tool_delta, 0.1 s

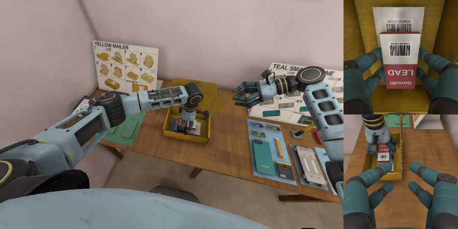R 287 410 379, -80 58 18, 22 0 97, 25, tips 18 -21 131, 19 21 131, -19 21 131, -19 -20 131. L 80 578 345, 0 100 -1, -20 -1 -98, 46, tips 18 30 130, 19 -32 131, -19 -31 131, -19 31 131. Base. Head 12 55. Camera 629, 0 82 57, 100 0 0

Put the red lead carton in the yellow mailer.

R500500500500500500501t500500500i500500500m500500500r500500500 L499499519501500500485t500487497i500521494m500522494r500479494 B500500500
